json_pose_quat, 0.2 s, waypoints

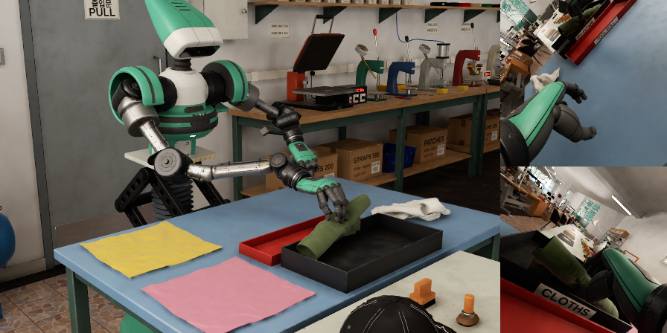R 777 -146 82, 55 -6 -83, 83 -11 55, 14, tips 15 27 124, 22 57 126, 3 56 126, -12 61 121, -28 51 109. L 438 144 54, 1 -1 -100, -92 39 -1, 60, tips 15 -9 124, 24 -84 125, 6 -84 125, -10 -40 66, -21 -39 59. Base. Camera 1519 -1347 555, -64 73 -23, 76 65 -1
{"right": {"position": [0.777, -0.146, 0.082], "rotation": [0.211, 0.719, 0.632, 0.196], "gripper": 0.014, "thumb": [0.015, 0.027, 0.124], "index": [0.022, 0.057, 0.126], "middle": [0.003, 0.056, 0.126], "ring": [-0.012, 0.061, 0.121], "little": [-0.028, 0.051, 0.109]}, "left": {"position": [0.438, 0.144, 0.054], "rotation": [0.002, 0.552, -0.834, 0.008], "gripper": 0.060, "thumb": [0.015, -0.009, 0.124], "index": [0.024, -0.084, 0.125], "middle": [0.006, -0.084, 0.125], "ring": [-0.010, -0.040, 0.066], "little": [-0.021, -0.039, 0.059]}, "base": [0.000, 0.000, 0.000]}

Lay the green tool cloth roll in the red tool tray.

{"right": {"position": [0.771, -0.145, 0.083], "rotation": [0.213, 0.719, 0.631, 0.200], "gripper": 0.001, "thumb": [0.016, 0.039, 0.121], "index": [0.021, 0.049, 0.123], "middle": [0.004, 0.051, 0.124]}, "left": {"position": [0.438, 0.144, 0.055], "index": [0.024, -0.085, 0.125], "middle": [0.006, -0.085, 0.125], "ring": [-0.010, -0.041, 0.066], "little": [-0.022, -0.039, 0.059]}}
